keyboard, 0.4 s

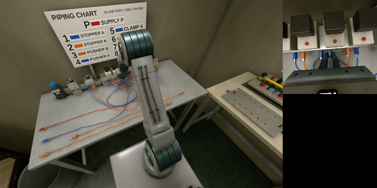R -147 579 681, -17 92 36, 90 0 43, 13. Base. Head -24 49. Camera 638, 0 76 65, 100 0 0

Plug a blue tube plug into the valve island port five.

> a2 w5 x13
